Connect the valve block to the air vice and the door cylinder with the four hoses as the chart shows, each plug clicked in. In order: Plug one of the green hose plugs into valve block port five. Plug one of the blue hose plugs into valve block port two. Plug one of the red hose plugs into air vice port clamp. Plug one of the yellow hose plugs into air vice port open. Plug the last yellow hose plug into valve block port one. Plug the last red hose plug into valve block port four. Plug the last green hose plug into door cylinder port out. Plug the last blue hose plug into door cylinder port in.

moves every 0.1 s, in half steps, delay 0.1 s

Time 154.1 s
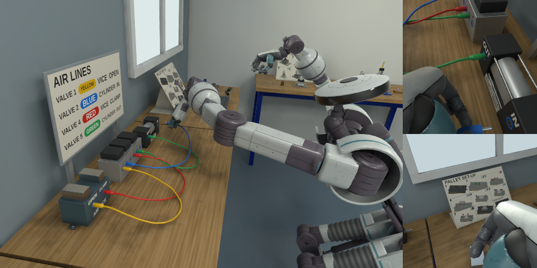C525 R583588640454579459433500574008t524538633i526578635m509555593e710624659 L465654598456579542511458590000t523456633i527430635m509444579e534614499

L484520504501494498500
L490510501502496501500t504481490i504518489
L496504500t503485492i503514492m500500499
Lt503489494i502510494m500499497
Lt502491496i501508496m500499498
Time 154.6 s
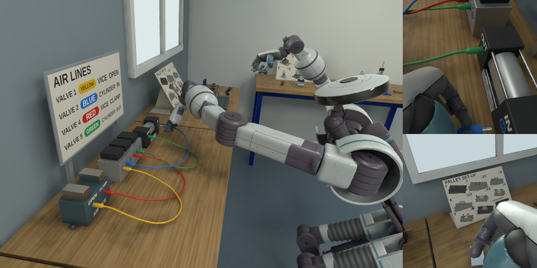C525 R583588640454579459433500574008t524538633i526578635m509555593e710624659 L462658599455579541507458590000t523456633i528430635m509444578e535615501

hold
Lm500501501
hold
hold
hold
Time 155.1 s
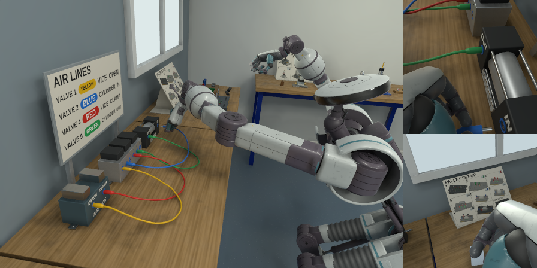C525 R583588640454579459433500574008t524538633i526578635m509555593e710624659 L462658599455579541507458590000t523456633i527430635m509444578e535615501

hold
hold
hold
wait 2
L495500501499496502500
L489498503500494504500
